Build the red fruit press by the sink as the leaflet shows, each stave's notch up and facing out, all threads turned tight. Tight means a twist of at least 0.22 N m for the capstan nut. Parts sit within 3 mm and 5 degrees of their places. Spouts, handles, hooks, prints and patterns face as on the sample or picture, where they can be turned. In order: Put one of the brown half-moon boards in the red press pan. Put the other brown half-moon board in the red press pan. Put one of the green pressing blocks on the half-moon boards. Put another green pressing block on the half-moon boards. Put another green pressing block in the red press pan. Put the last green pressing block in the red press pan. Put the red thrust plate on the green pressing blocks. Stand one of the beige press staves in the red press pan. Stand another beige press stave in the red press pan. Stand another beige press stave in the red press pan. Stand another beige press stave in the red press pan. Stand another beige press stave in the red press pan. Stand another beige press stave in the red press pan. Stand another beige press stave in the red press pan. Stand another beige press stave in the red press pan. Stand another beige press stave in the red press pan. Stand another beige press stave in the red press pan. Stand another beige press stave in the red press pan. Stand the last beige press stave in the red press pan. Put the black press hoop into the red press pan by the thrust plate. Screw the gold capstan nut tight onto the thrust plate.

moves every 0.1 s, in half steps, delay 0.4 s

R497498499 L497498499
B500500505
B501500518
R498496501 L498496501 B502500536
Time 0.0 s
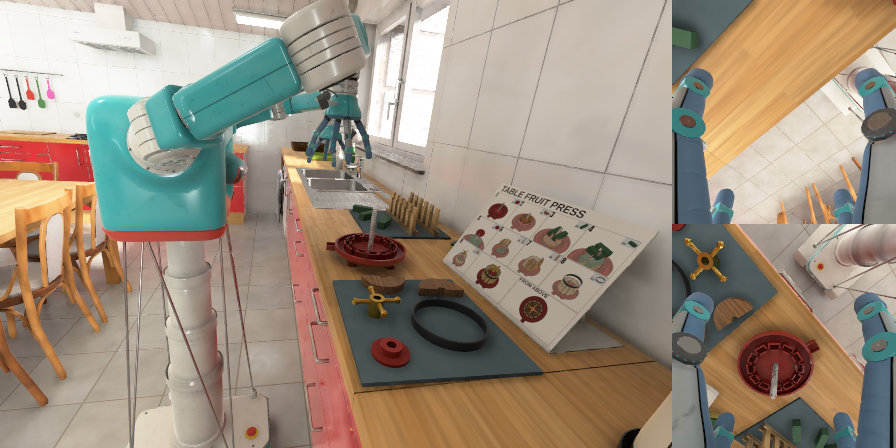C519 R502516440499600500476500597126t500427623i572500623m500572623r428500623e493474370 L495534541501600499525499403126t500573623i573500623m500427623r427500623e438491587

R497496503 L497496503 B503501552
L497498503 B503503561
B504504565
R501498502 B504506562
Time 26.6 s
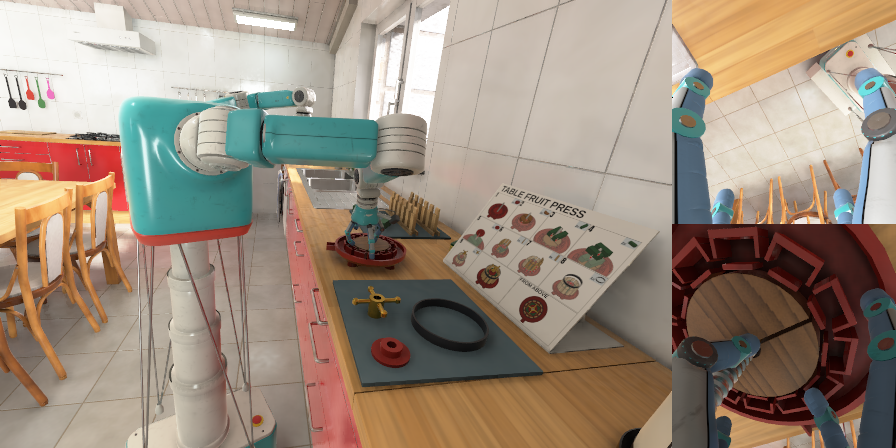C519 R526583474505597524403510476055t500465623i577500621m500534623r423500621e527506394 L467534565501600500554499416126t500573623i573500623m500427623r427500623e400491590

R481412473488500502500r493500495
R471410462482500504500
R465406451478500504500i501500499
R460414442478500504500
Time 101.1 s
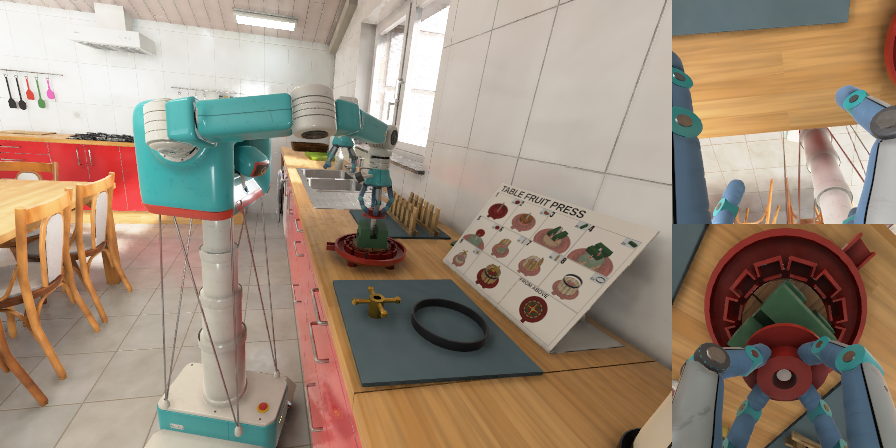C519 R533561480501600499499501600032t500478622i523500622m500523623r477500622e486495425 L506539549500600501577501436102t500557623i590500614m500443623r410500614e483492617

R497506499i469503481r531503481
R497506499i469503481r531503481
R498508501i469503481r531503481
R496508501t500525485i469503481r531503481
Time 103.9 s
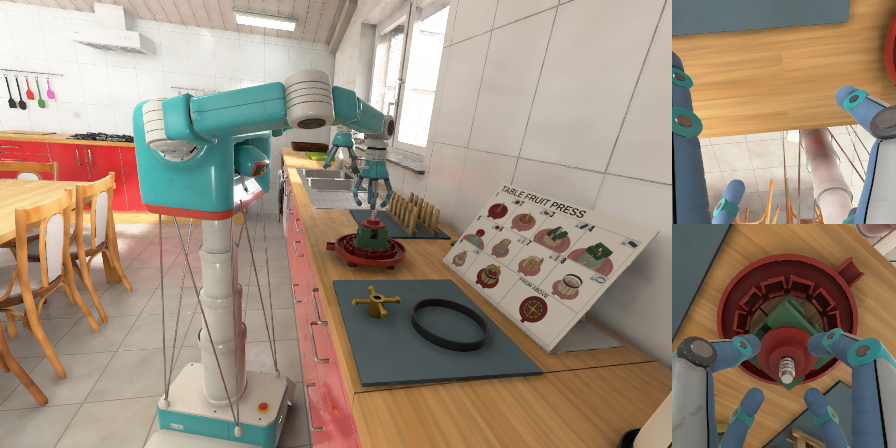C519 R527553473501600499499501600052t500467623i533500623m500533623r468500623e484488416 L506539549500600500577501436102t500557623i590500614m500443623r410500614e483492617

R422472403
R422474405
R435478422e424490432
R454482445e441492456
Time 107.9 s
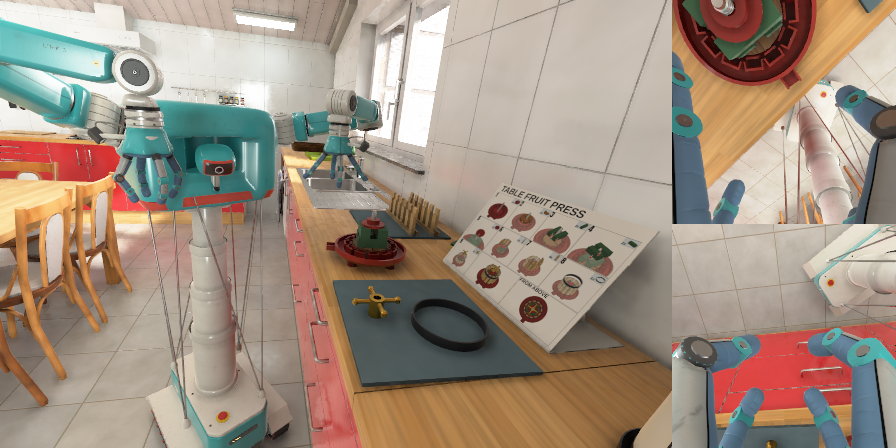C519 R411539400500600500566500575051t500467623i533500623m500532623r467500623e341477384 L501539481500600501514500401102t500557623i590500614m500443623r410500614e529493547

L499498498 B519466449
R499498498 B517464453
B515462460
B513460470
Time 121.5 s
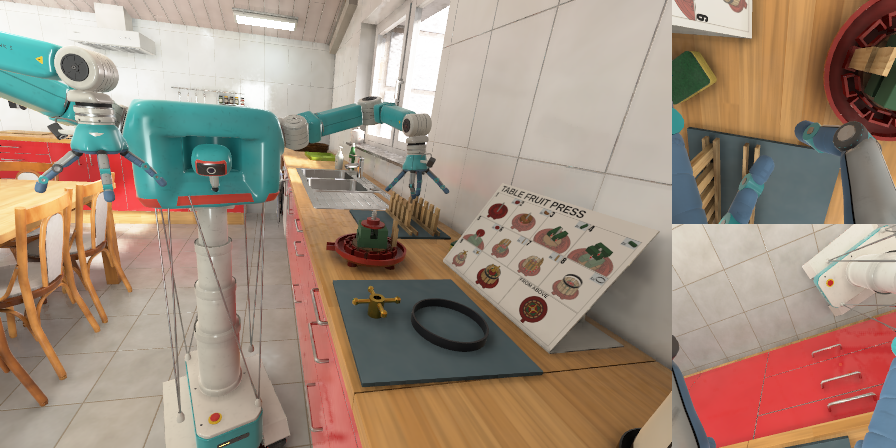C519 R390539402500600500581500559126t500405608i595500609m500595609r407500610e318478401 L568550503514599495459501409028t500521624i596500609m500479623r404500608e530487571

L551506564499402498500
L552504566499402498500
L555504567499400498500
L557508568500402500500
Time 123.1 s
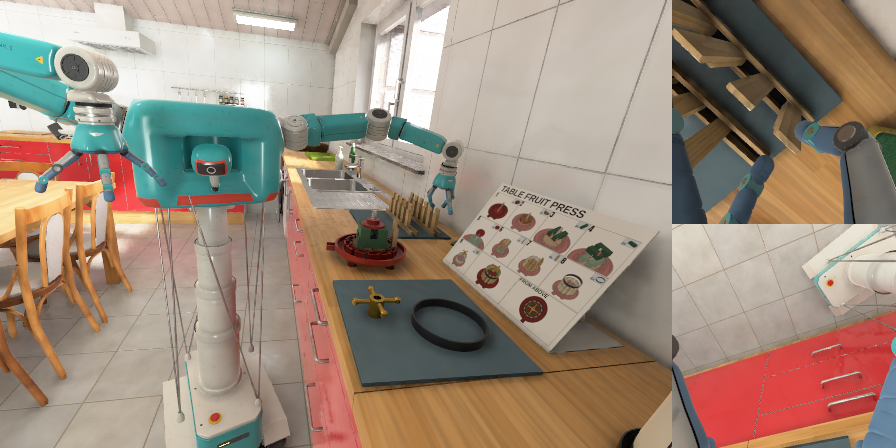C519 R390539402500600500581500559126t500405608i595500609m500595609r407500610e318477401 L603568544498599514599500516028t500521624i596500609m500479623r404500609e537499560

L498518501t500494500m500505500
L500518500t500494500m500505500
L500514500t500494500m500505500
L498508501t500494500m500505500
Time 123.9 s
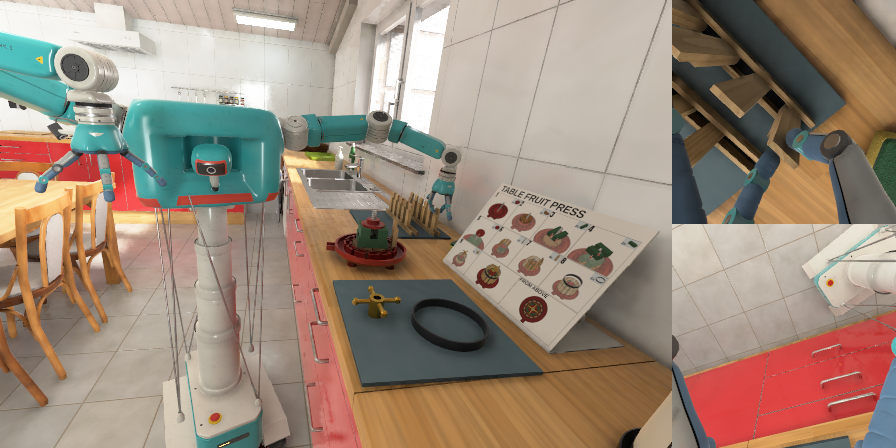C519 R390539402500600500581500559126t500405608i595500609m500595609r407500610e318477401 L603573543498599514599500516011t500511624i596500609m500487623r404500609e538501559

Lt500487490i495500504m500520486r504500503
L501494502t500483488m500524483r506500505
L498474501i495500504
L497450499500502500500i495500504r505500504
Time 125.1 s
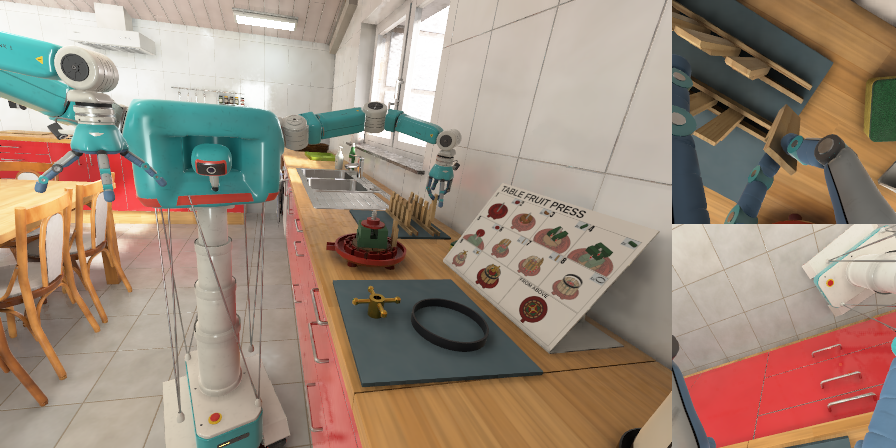C519 R390539402500600500581500559126t500405608i595500609m500595609r407500610e318477401 L595559536503599513598500481002t500506623i585500617m500491623r415500618e534493566

L437498438501598502500i498500501
L437496440501598502500
L435496439499600503500i499500500r502500501
L434496437498600501500
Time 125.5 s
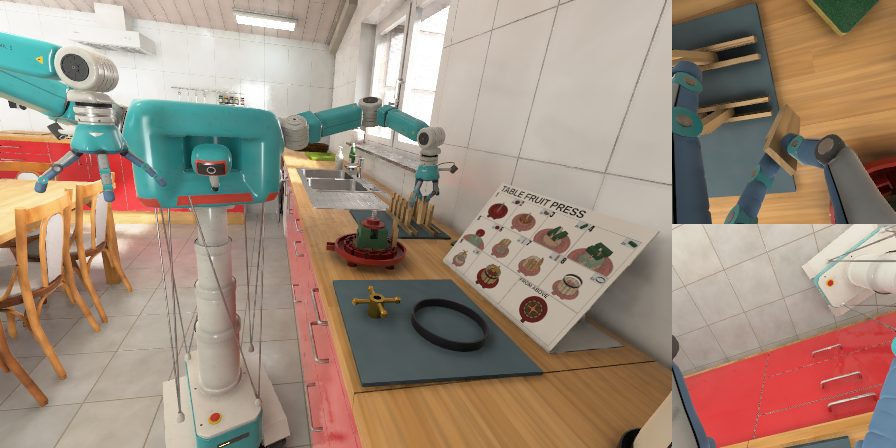C519 R390539402500600500581500559126t500405608i595500609m500595609r407500610e318477401 L580558521511599508560500420002t500506623i579500620m500491623r420500620e530488571

L433496435498598501500
L432498431501598502500i499500500
L432498431501592502500
L436502436501582502500
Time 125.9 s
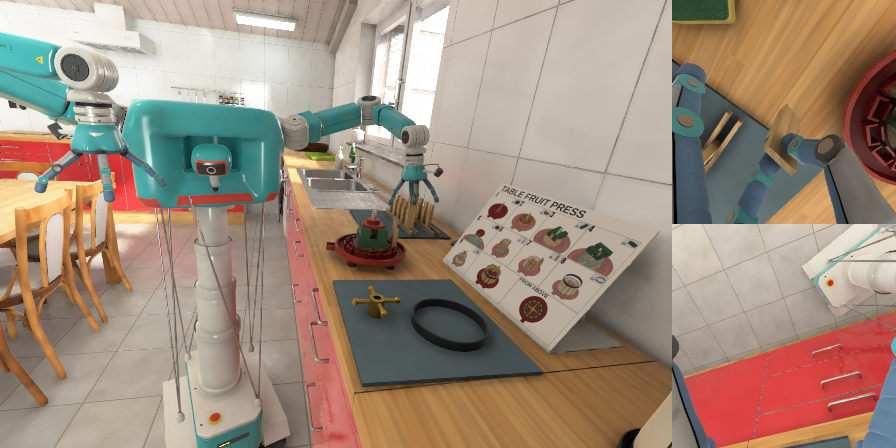C519 R390539402500600500581500559126t500405608i595500609m500595609r407500610e318477401 L567558508514599499491500400002t500506623i577500621m500491623r424500621e529487572

L455512459500560500500
L475520479498538501500
L492516495498518501500
hold
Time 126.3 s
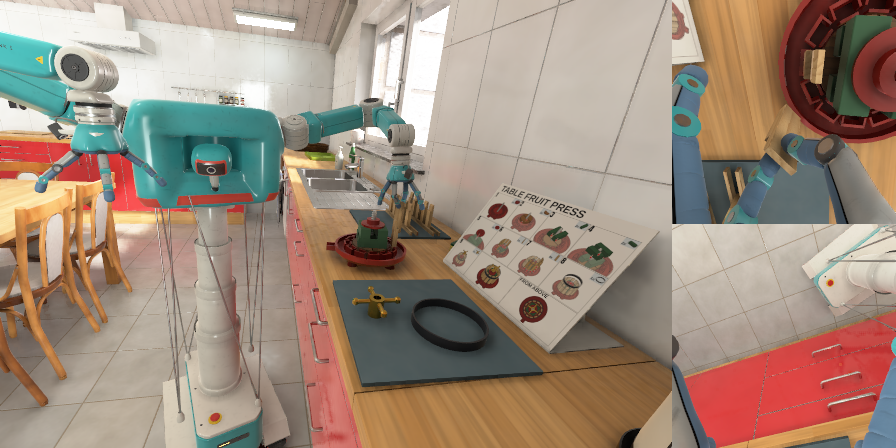C519 R390539401500600500581500559126t500405608i595500609m500595609r407500610e318477401 L552558493510599490429500429002t500506623i576500622m500491623r425500622e531489569

hold
hold
L498498501502500499500
L493498498500500496500
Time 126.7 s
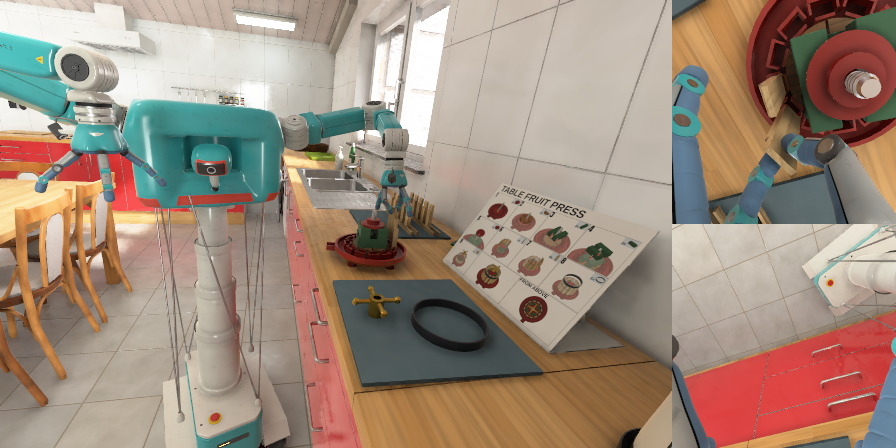C519 R390539402500600500581500559126t500405608i595500609m500595609r407500610e318477401 L547561489507599488414500449002t500506623i576500621m500491623r425500622e533491565

L490500497500500494500
L494504500
L498508501
L501510502
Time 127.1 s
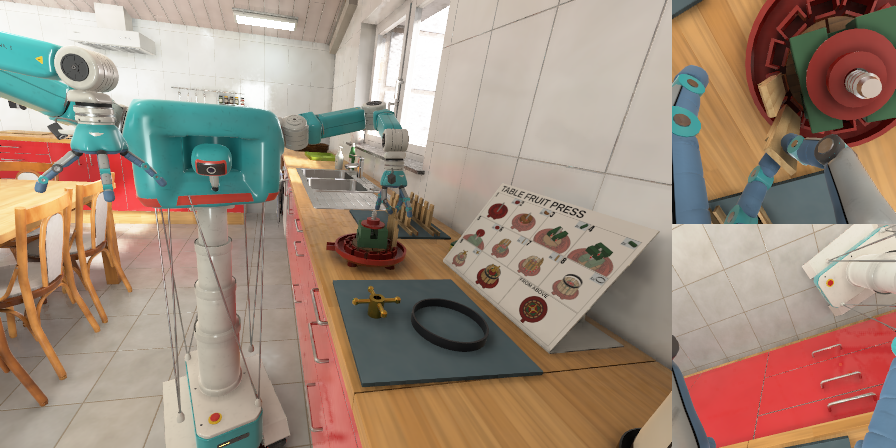C519 R390539402500600500581500559126t500405608i595500609m500595609r407500610e318477401 L547561489508599488414501449002t500506623i576500621m500491623r425500622e534491565

L499510503
L498508501
L498508501
L500510500
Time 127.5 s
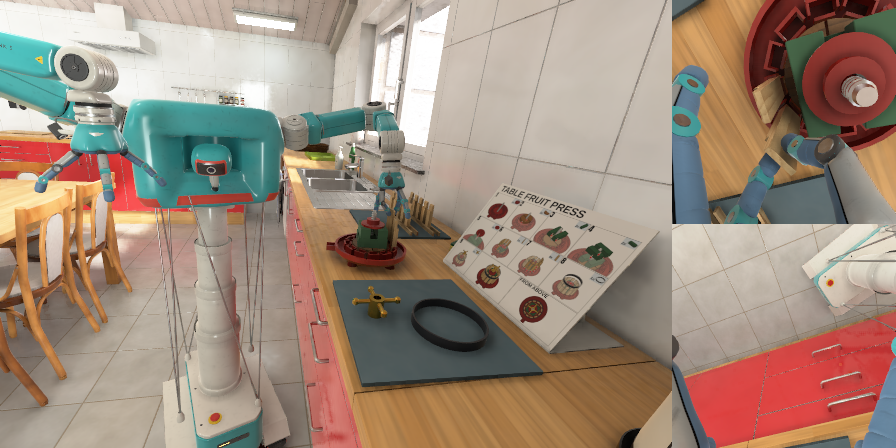C519 R390539402500600500581500559126t500405608i595500609m500595609r407500610e318477401 L546563488510599488414503449002t500506623i576500621m500491623r425500622e534492565

L500510500
L499508503
L499508503
L499508503
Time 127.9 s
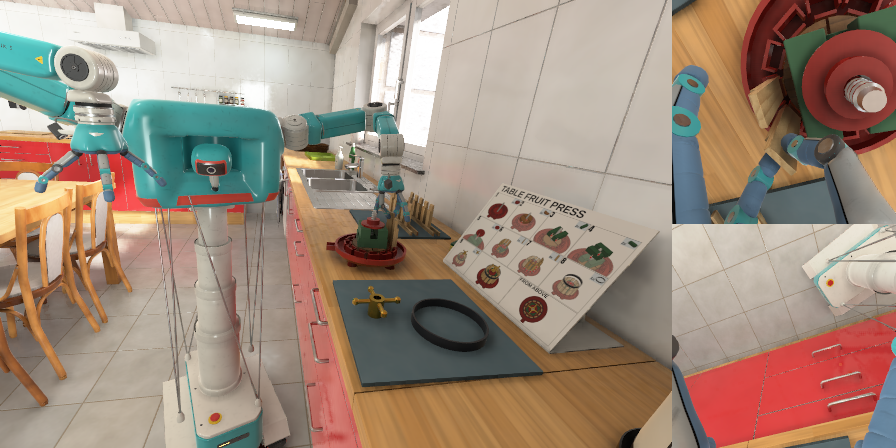C519 R390539402500600500581500559126t500405608i595500609m500595609r407500610e318477401 L546565488510599488414503449002t500506623i576500621m500491623r425500622e534492564

hold
hold
hold
L500496500t500491494m500515491
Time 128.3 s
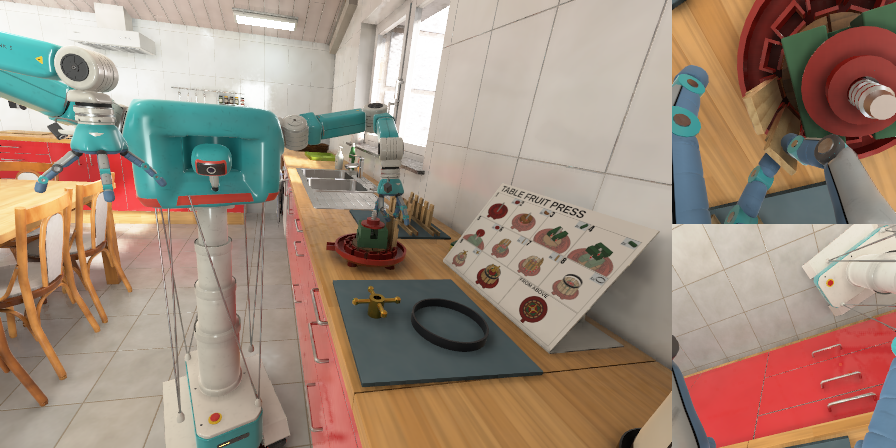C519 R390539402500600500581500559126t500405608i595500609m500595609r407500610e318477401 L546568488510599488414503449002t500506623i576500621m500491623r425500622e535493564

L500494500t500498499m500503499
Lt500501500m500499500
Lt500502500m500497500
L499494503t500503499m500497499
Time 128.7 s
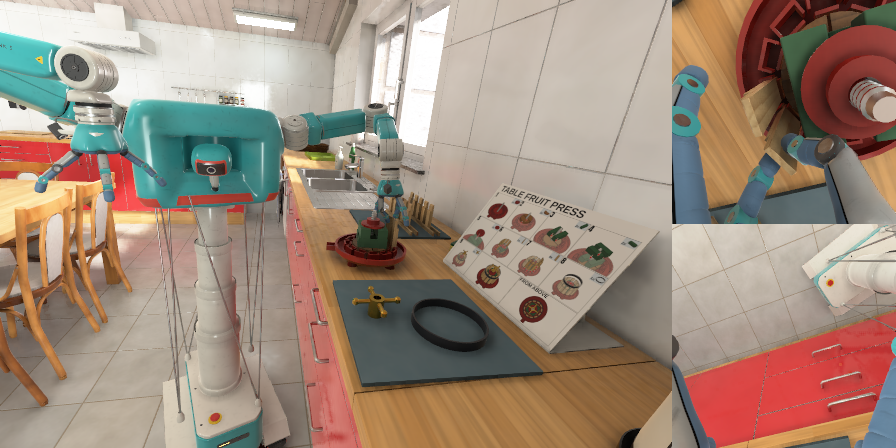C519 R390539402500600500581500559126t500405608i595500609m500595609r407500610e318477401 L546569488510599488414503449002t500506623i576500621m500491623r425500622e535494564

L499490503t500507500i504500498m500494500r496500498
L500470500t500511500i510500495m500490500r489500494
L500448500i512500494m500493501r486500492
L501428502t500506500i514500491r486500492
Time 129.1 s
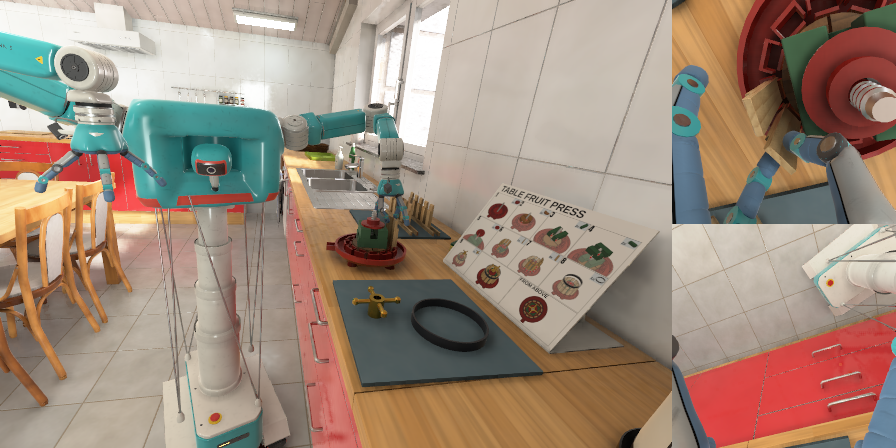C519 R390539402500600500581500559126t500405608i595500609m500595609r407500610e318477401 L546568488510599488414503449007t500509623i576500621m500488623r425500622e535494564

L503418508502496499500i511500492r489500492
L512430527500472500500i508500493m500499500r492500494
L522452549500444500500i505500496
L532482569500420500500
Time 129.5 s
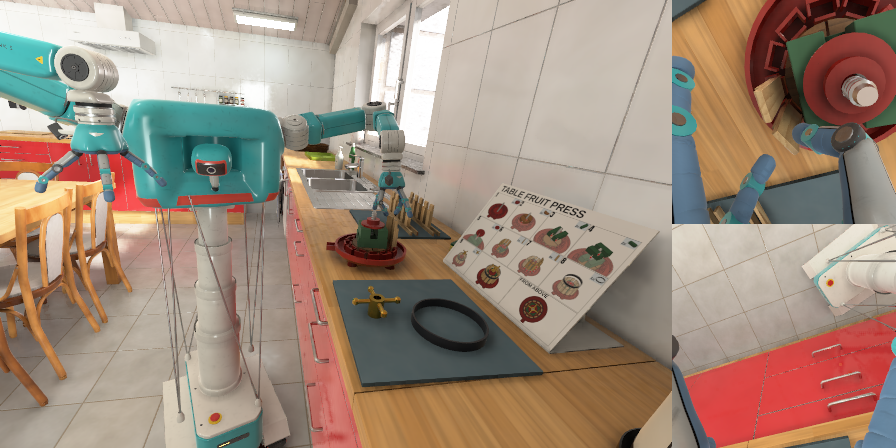C519 R390539401500600500581500559126t500405608i595500609m500595609r407500610e318477401 L546560488510599488414503449025t500519623i585500617m500481623r414500616e534492565

L539504582500408500500i502500499r499500499
L540512585498402501500
L539512582498400501500
L537512578500400500500
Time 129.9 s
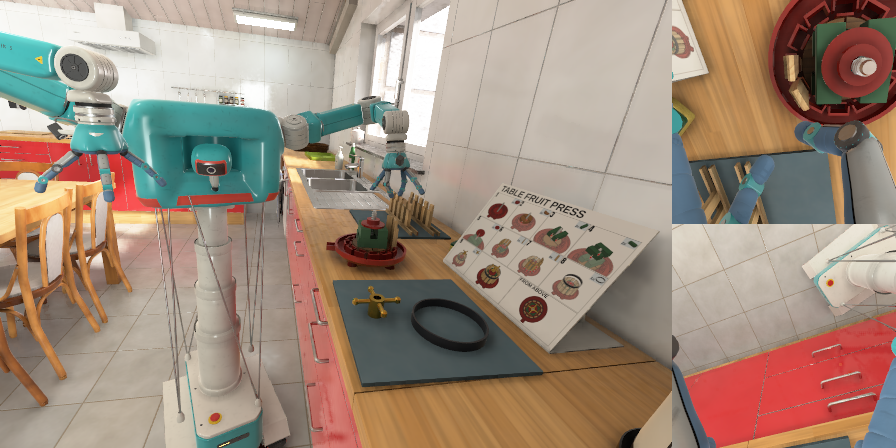C519 R390539402500600500581500559126t500405608i595500609m500595609r407500610e318477401 L550548495513599492432503427027t500520623i595500609m500480623r404500609e530487570

L536512574500402500500r498500498
L536512574499402498500e488496515
L536512574499402498500
L537512576499402498500
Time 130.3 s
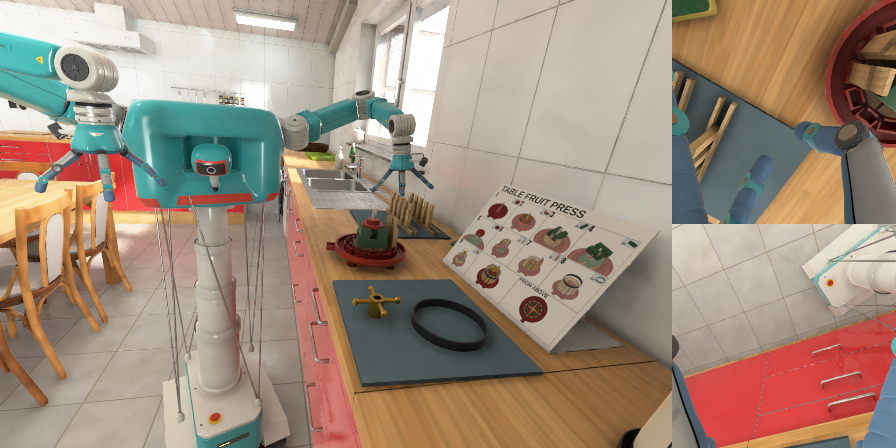C519 R390539402500600500581500559126t500405608i595500609m500595609r407500610e318477401 L559551513514599501498502400028t500520623i596500609m500479623r405500610e524482577

L538514580499400498500
L541514581499400498500
L541514583499404498500
L537526576501414497500
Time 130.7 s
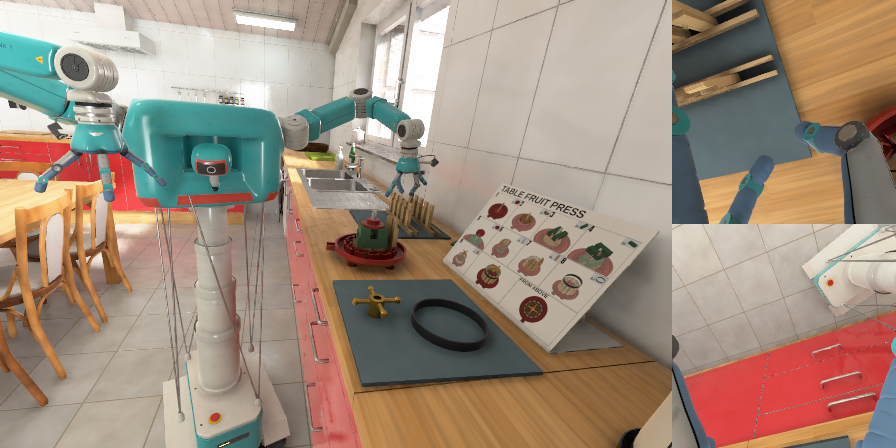C519 R390539402500600500581500559126t500405608i595500609m500595609r407500610e318477401 L567554529510599510565501424028t500520623i596500609m500479623r405500610e521481580

L529540560501428497500
L517544534499456498500
L508540516500480500500
L500522506
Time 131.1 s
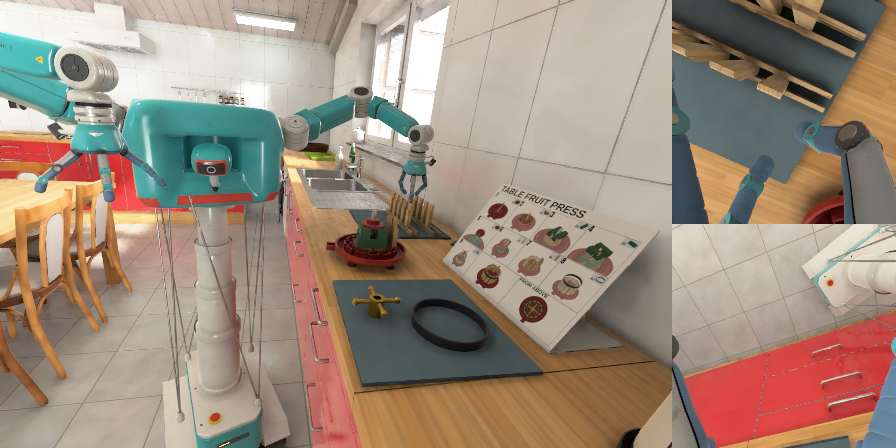C519 R390539402500600500581500559126t500405608i595500609m500595609r407500610e318477401 L575558546501599514599500486028t500520623i596500609m500479623r405500610e520480581

L498506501
hold
hold
hold
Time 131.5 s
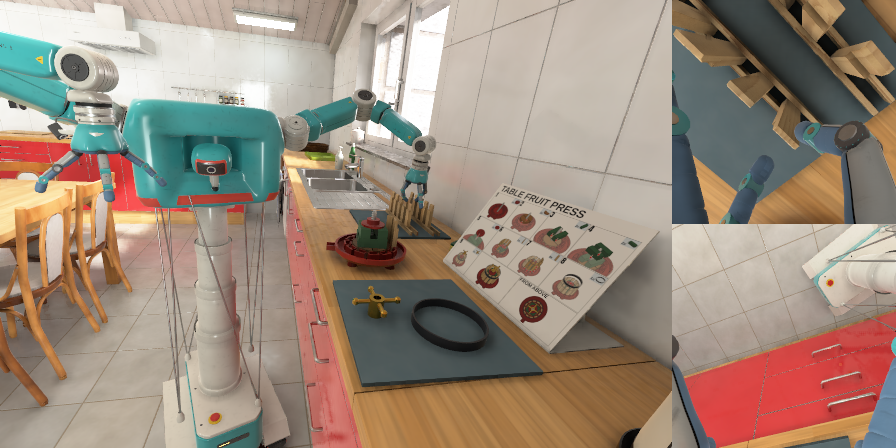C519 R390539402500600500581500559126t500405608i595500609m500595609r407500610e318477401 L578567553497599514599501515028t500520623i596500609m500479623r405500610e523482579

L501508502499498498500t500496500m500504500
L501518502m500505500
L499522503500498500500t500496500m500505500
L500520500t500495500m500505500
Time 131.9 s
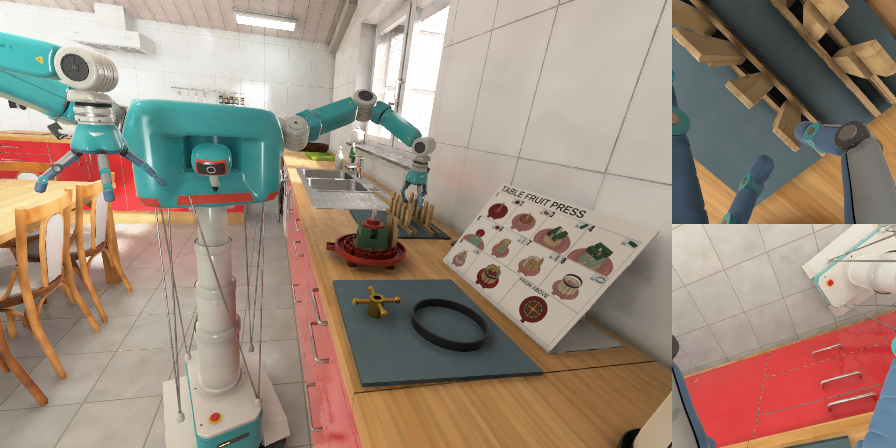C519 R390539402500600500581500559126t500405608i595500609m500595609r407500610e318477401 L578568553498599514599500515028t500520623i596500609m500479623r405500610e523483579

L500514500m500505500
L498508501t500496500m500505500
L499504503t500495500m500506500
Lm500506500
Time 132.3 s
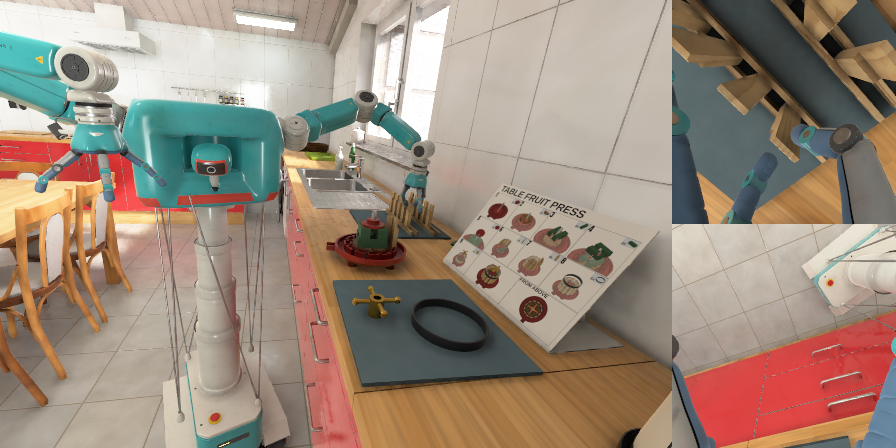C519 R390539402500600500581500559126t500405608i595500609m500595609r407500610e318477401 L578571553498599514599500516019t500516623i596500609m500484623r405500610e524484578

Lt500495500m500506499
L500496500m500504499
Lt500494496m500510494r499500499
L500494500t500488492i497500503m500519488r502500502
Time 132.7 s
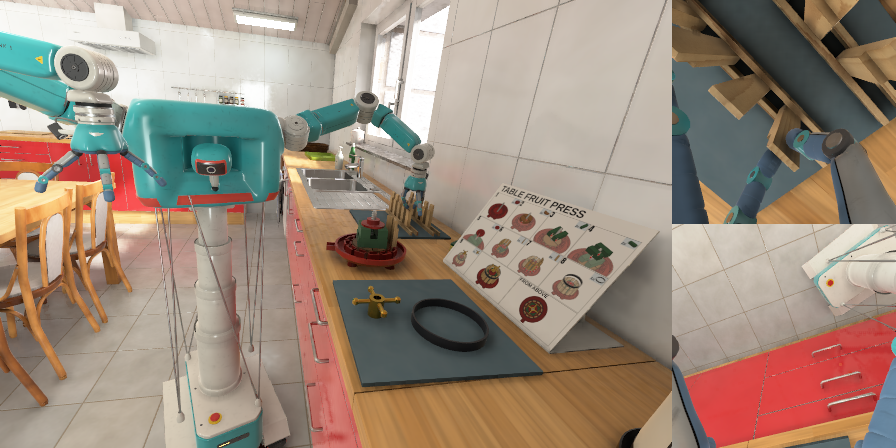C519 R390539402500600500581500559126t500405608i595500609m500595609r407500610e318477401 L578574553498599514599500516008t500511623i596500609m500489624r405500610e525485578

L498476501t500484489i494500505m500525482r505500504
L497452499500502500500i494500505m500523483r506500505
L492434490500514500500i494500504m500524483r506500505
L482430475500530500500i495500504m500523484r505500504
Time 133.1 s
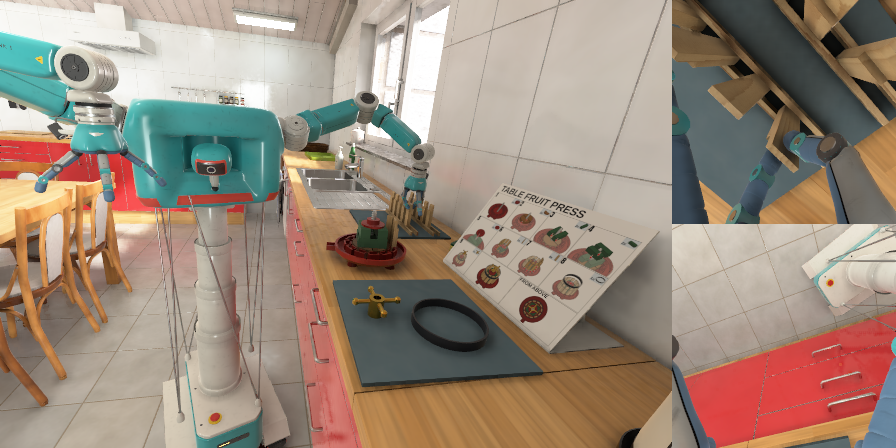C519 R390539402500600500581500559126t500405608i595500609m500595609r407500610e318477401 L578573553498599514599500516004t500509623i596500609m500491624r405500610e525485578

L463450447500554500500i494500504e482488515
L449474425501576502500i494500504r503500502
L445490416501590502500
L445496416501594502500i496500503
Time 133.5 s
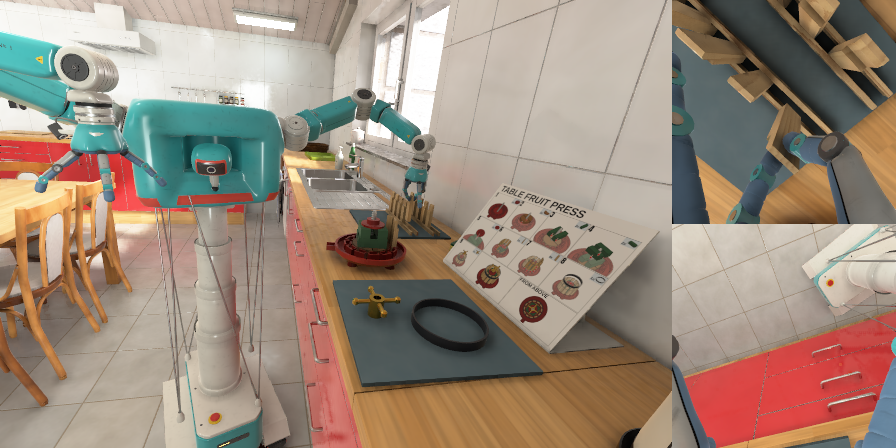C519 R390539402500600500581500559126t500405608i595500609m500595609r407500610e318477401 L577563551499599514600500509002t500508622i589500614m500493623r412500615e523482579

L443496416499596503500i496500502
L445496420499596503500
L447496419498594501500i500500499
L447498419498594501500i499500500
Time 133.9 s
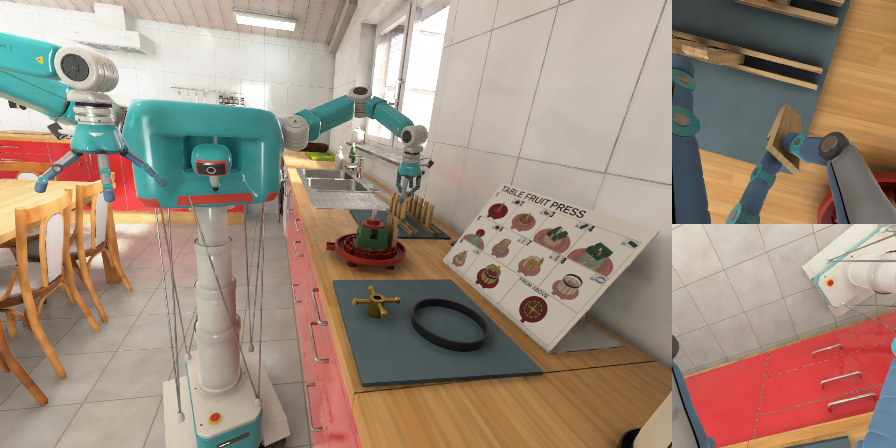C519 R390539402500600500581500559126t500405608i595500609m500595609r407500610e318477401 L567558535507599513588500453002t500508622i583500618m500493623r416500618e520480581

L446498418501596502500i497500501
L445498416501594502500i495500502
L446498418498586501500
L451500426498574501500
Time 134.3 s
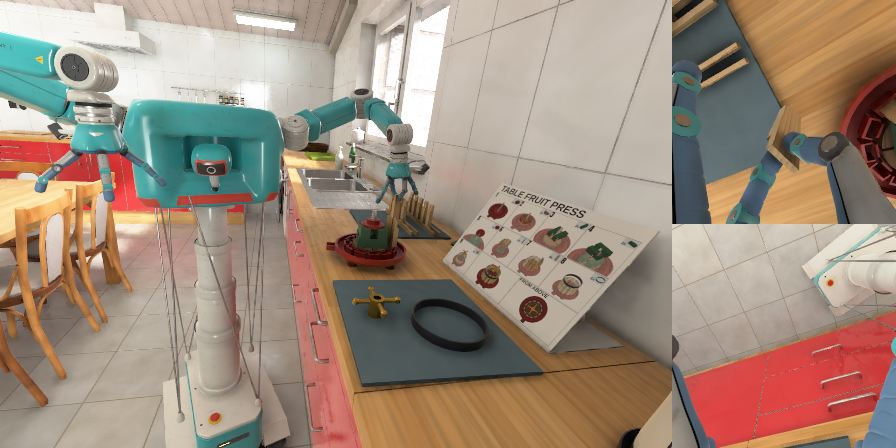C519 R390539402500600500581500559126t500405608i595500609m500595609r407500610e318477401 L555558518513599505536500407002t500508622i580500620m500493623r417500619e522481579

L467510452500552500500
L483520477501532502500
L493516494501516502500
L498506501
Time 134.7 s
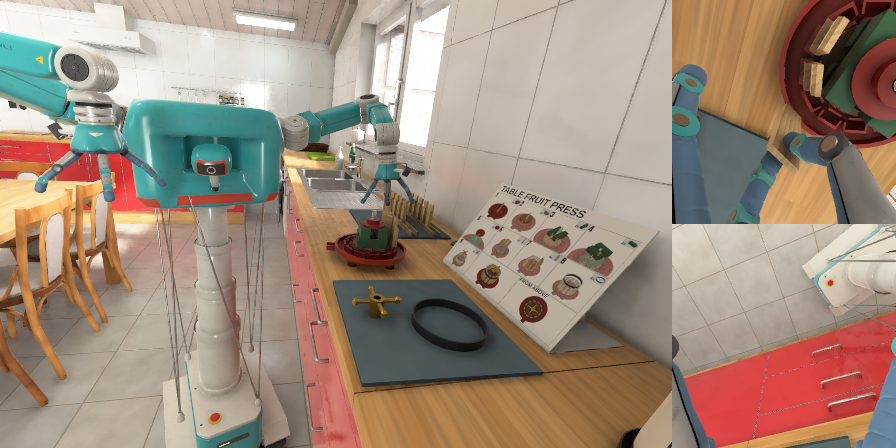C519 R390539401500600500581500559126t500405608i595500609m500595609r407500610e318477401 L544558500514599496471500404002t500508622i576500621m500493623r417500619e528486573

hold
hold
hold
L499502503499498498500
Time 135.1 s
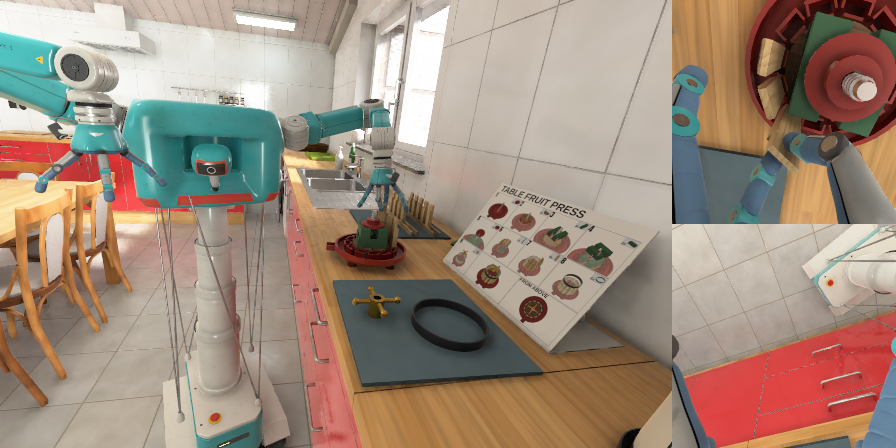C519 R390539402500600500581500559126t500405608i595500609m500595609r407500610e318477401 L540561495512599494451500413002t500508622i576500621m500493623r417500619e532489568

L499506503
L498508501497500499500
L498510501497500499500
L499510503
L498508501
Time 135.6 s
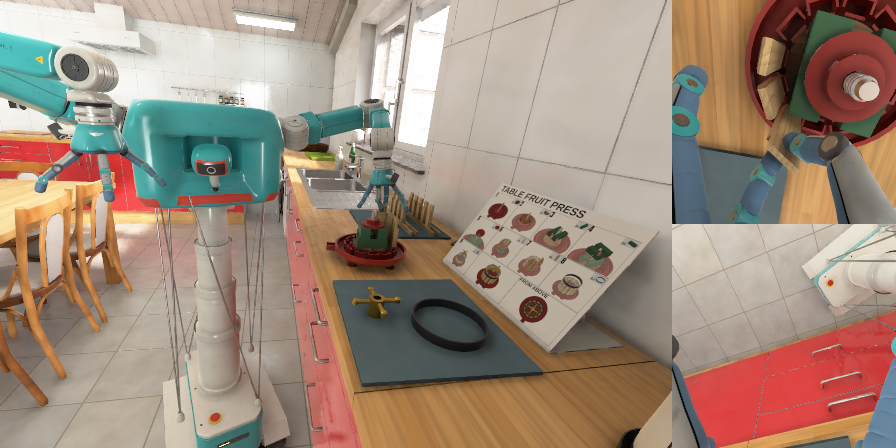C519 R390539402500600500581500559126t500405608i595500609m500595609r407500610e318477401 L540562495513599494452501412002t500508622i576500621m500493623r417500619e532489568

L500508500
L501510502
L499510503
L498508501
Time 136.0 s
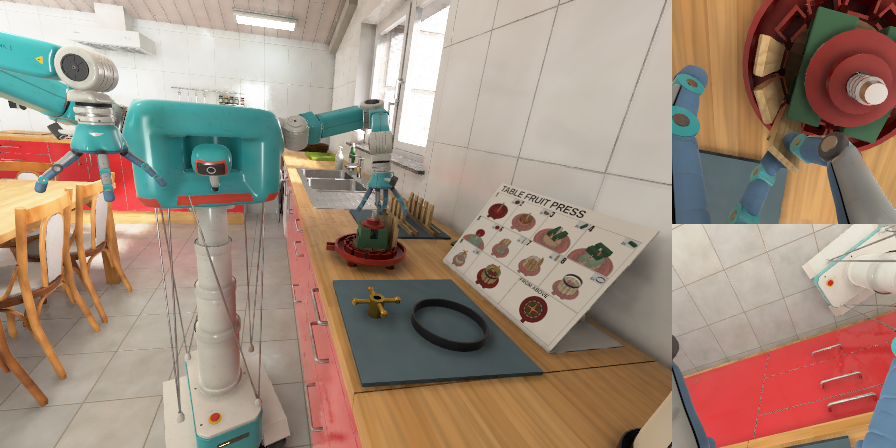C519 R390539402500600500581500559126t500405608i595500609m500595609r407500610e318477401 L540564495513599493452500412002t500508622i576500621m500493623r417500619e532490568

L498508501
L500508500
L501506502
hold
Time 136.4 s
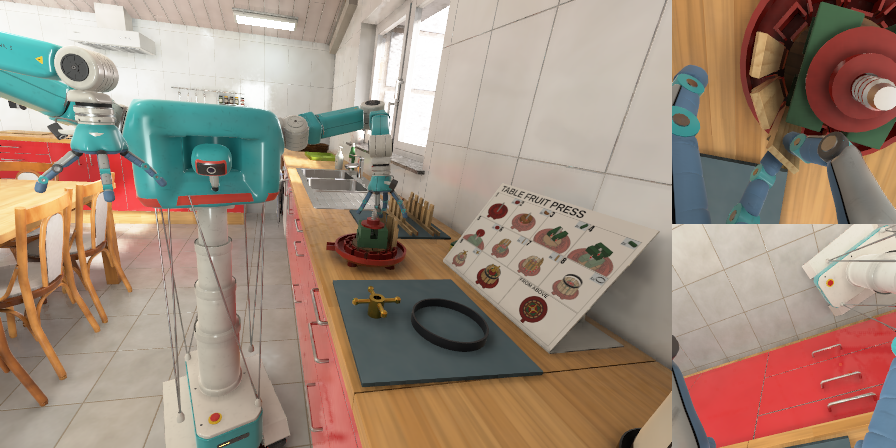C519 R390539402500600500581500559126t500405608i595500609m500595609r407500610e318477401 L540567495513599493452500412002t500508622i576500621m500493623r417500619e532491568

L499498503
hold
Lt500486491m500520487
Lt500494497m500509496r499500500
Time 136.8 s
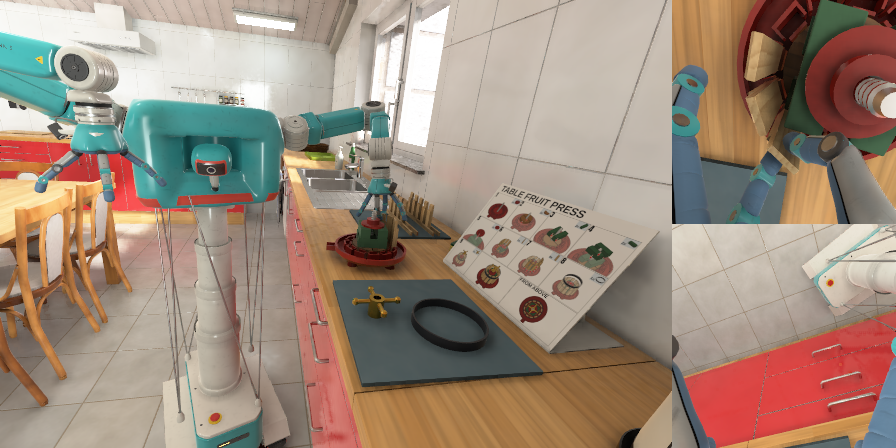C519 R390539402500600500581500559126t500405608i595500609m500595609r407500610e318477401 L540569495513599492452500412002t500508622i576500621m500493623r417500619e533492567

Lt500501500m500499500
L501496502t500502500m500498500
Lt500503500m500497500
L500496500t500504499m500497499r501500501
L498492501t500510500i508500496m500489499r495500497
L498474501i514500492m500490500r491500494
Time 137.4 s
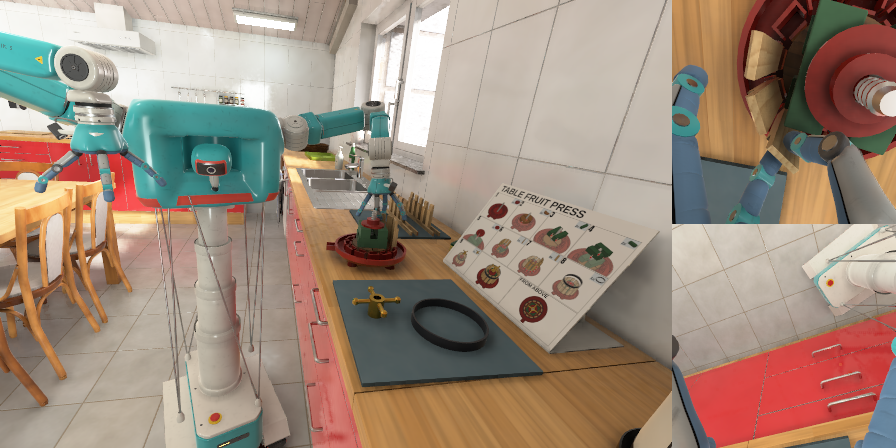C519 R390539402500600500581500559126t500405608i595500609m500595609r407500610e318477401 L540568495513599493452500412005t500509623i576500621m500491623r417500619e533492567

L500452500i512500493r491500493
L500432500i513500492r494500496
L501418504500498500500i509500493
L516424520500482500500i506500495r497500497
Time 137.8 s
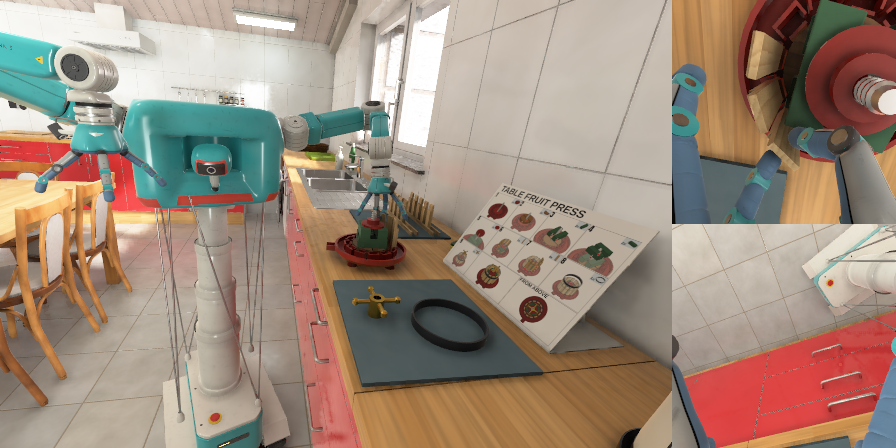C519 R390539402500600500581500559126t500405608i595500609m500595609r407500610e318477401 L540567495513599493452500412018t500516622i579500620m500485622r415500617e533491568

L535442538500462500500i504500497r495500495
L559470561500442500500
L576494579500426500500e474484533
L584506588500414500500e479490525
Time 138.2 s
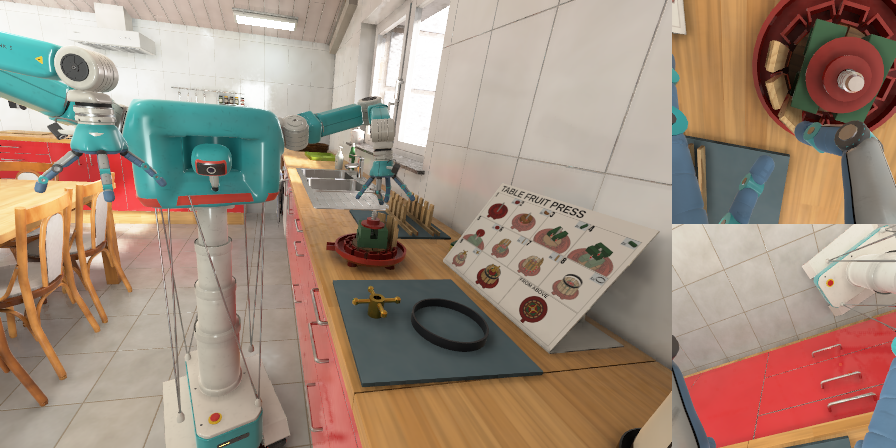C519 R390539401500600500581500559126t500405608i595500609m500595609r407500610e318477401 L541553495513599493453500412028t500520623i593500611m500480623r409500613e530487570

L586508590500406500500r499500500e485494518
L585510590502402499500
L584508588501402497500
L584508588501402497500
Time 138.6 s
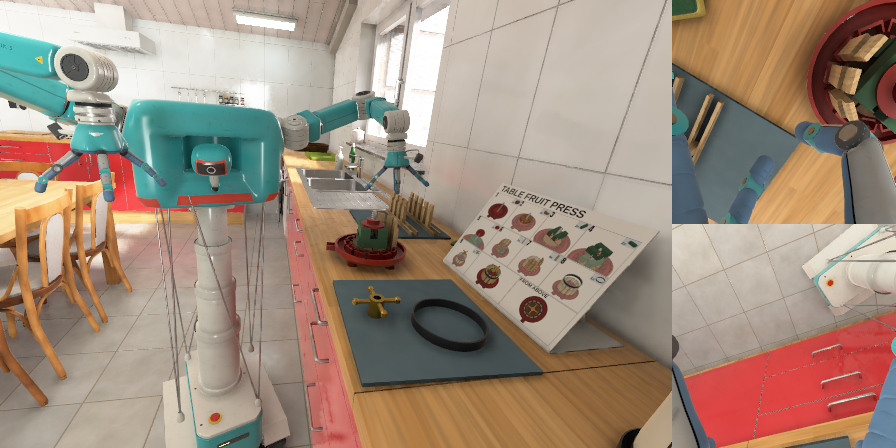C519 R390539402500600500581500559126t500405608i595500609m500595609r407500610e318477401 L554548509515599499498500400028t500520623i597500608m500479623r405500609e525483577

L584508588499404498500
L584508588500406500500
L586508590500408500500
L580514583501418497500
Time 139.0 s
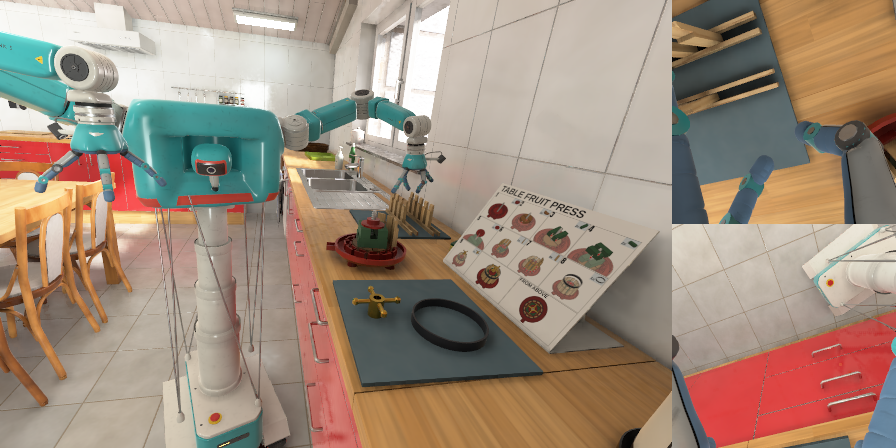C519 R390539402500600500581500559126t500405608i595500609m500595609r407500610e318477401 L573551528511599509565500424028t500520623i596500609m500479623r403500608e523482579

L570522574501432497500
L549536552501452497500
L528552530499470498500
L511552513499486498500
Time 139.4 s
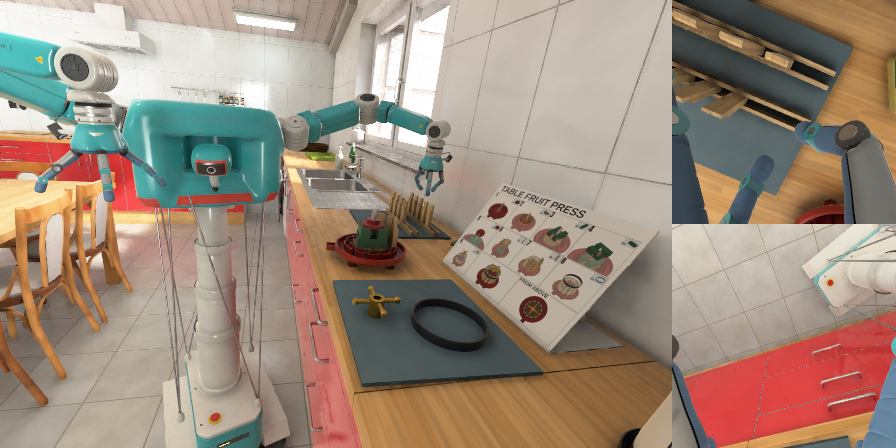C519 R390539402500600500581500559126t500405608i595500609m500595609r407500610e318477401 L591553547502599514599501483028t500520623i596500609m500479623r404500609e527486575

L504544505
L499528503
hold
hold
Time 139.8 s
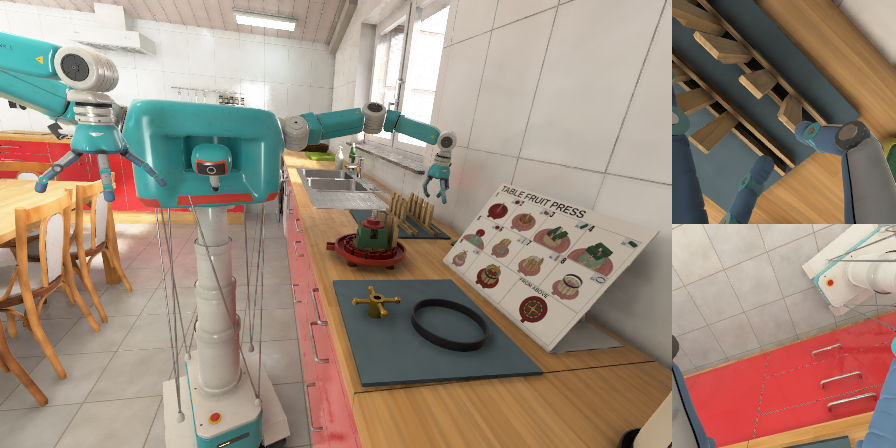C519 R390539402500600500581500559126t500405608i595500609m500595609r407500610e318477401 L600563556498599513599500515028t500520623i596500609m500479623r404500609e533494569

L500496500
Lt500498500m500502500
L500504500t500496500m500505500
L500514500
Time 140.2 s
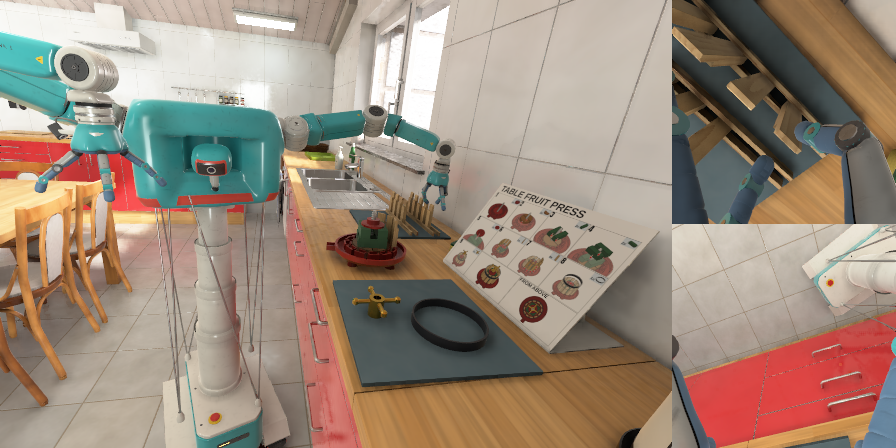C519 R390539402500600500581500559126t500405608i595500609m500595609r407500610e318477401 L600568557498599514599500516028t500520623i596500609m500479623r404500609e534496568

L500520500t500496500m500505500
L500520500t500496500m500505500
L500516500t500496500m500505500
L500510500t500496501m500505500
Lt500496501m500506500
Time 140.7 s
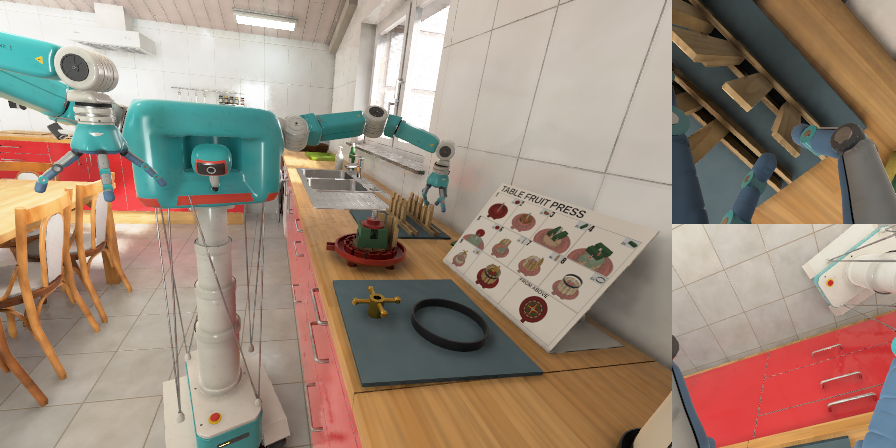C519 R390539402500600500581500559126t500405608i595500609m500595609r407500610e318477401 L601570556498599514599500516020t500517623i596500609m500483623r404500609e534497567

Lt500495500m500506500
Lt500494500m500506500
Lt500497499m500503499
Lt500494496i499500501m500510494
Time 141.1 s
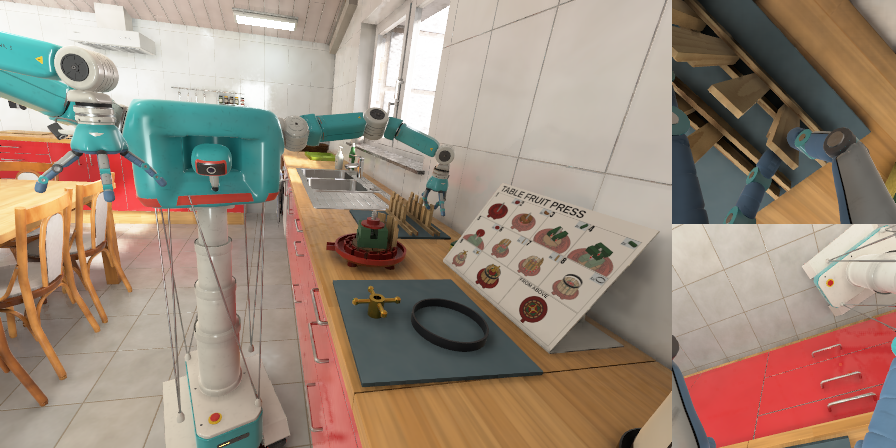C519 R390539402500600500581500559126t500405608i595500609m500595609r407500610e318477401 L601573556498599513599500516011t500512623i596500609m500488623r404500609e535499567

Lt500488492i497500503m500519487r503500503
L500478500t500483488i494500505m500525481r506500505
L498452501i493500505m500524483r506500505
L489430493500508500500i494500505r506500504
